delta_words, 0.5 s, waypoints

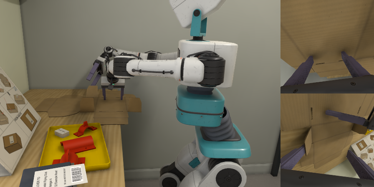R -297 306 1287, -36 71 -61, 8 -62 -78, 128. L -152 381 1253, -6 81 59, -99 0 -11, 90. Base. Camera 1201, 1 27 96, 100 -3 0

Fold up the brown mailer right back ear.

R left 3 down 23 near 77 tipnear 6 cw 3 tipright 10 L down 16 tipnear 1 ccw 1 open 1 B500500500
